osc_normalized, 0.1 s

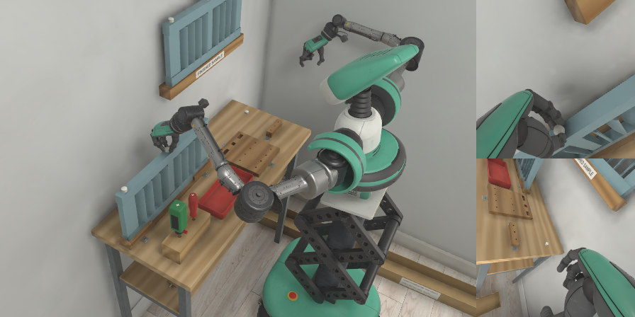R 402 -479 228, 1 -1 -100, 70 71 0, 41, tips 16 9 116, 15 85 118, 6 43 74, -9 40 66, -21 39 59. L 569 360 261, 1 2 -100, -100 -1 -1, 10, tips 15 -32 124, 23 -56 125, 6 -58 125, -10 -42 57, -22 -41 52. Base. Camera -174 1272 1291, 34 -65 -68, -86 -50 6

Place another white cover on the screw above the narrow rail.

[0.000, 0.000, 0.000, 0.000, 0.000, 0.000, 0.16, 0.000, 0.000, 0.000, 0.000, 0.000, 0.000, 0.000, 0.000, 0.000, 0.000, 0.000, 0.000, 0.000, 0.000, 0.000, 0.001, 0.000, 0.004, 0.000, 0.000, 0.000, 1.00, -0.005, 0.030, 0.015, 0.003, -0.011, 0.011, 0.001, -0.017, 0.007, 0.000, 0.000, 0.000, 0.000, 0.000, 0.000, 0.000, 0.000, 0.000]
